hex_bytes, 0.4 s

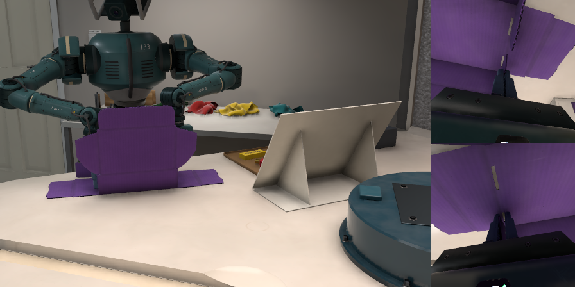R -359 525 1432, 10 95 -30, 96 -1 28, 10. L -128 475 1477, 2 99 -10, 98 1 22, 2. Base. Camera 542, 0 27 96, 100 1 0

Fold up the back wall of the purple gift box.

800800800800800800EA285E8058367EF6787EFFFF800800800
